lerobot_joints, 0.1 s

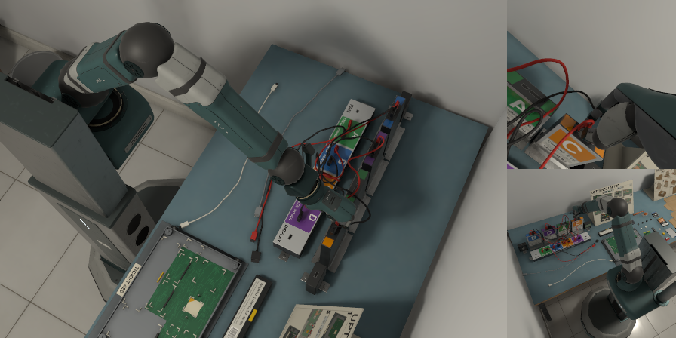R joints 88 38 98 4 2, 99 -630 176, 2 -3 -100, 2 -100 3, 0, tips 16 37 124, 18 54 126, 6 45 63. Torso joints 686. Base. Camera -376 -782 1431, 35 28 -89, 49 -87 -7
{"j1.pos": 87.9, "j2.pos": 38.4, "j3.pos": 98.4, "j4.pos": 4.3, "j5.pos": 1.5, "grip.pos": 0, "thumb_x.pos": 15.9, "thumb_y.pos": 37.1, "thumb_z.pos": 123.6, "index_x.pos": 17.6, "index_y.pos": 54.4, "index_z.pos": 125.6, "middle_x.pos": 6.5, "middle_y.pos": 44.7, "middle_z.pos": 62.9, "t1.pos": 685.7, "forward.pos": 0.0, "left.pos": 0.0, "turn_left.pos": 0.0}

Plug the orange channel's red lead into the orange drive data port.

{"j1.pos": 87.9, "j2.pos": 38.1, "j3.pos": 98.3, "j4.pos": 4.9, "j5.pos": 1.5, "grip.pos": 0, "thumb_x.pos": 18.3, "thumb_y.pos": 49.2, "thumb_z.pos": 119.6, "index_x.pos": 18.4, "index_y.pos": 40.2, "index_z.pos": 119.4, "middle_x.pos": 6.4, "middle_y.pos": 44.7, "middle_z.pos": 62.8, "t1.pos": 685.5, "forward.pos": -0.1, "left.pos": 0.0, "turn_left.pos": 0.0}
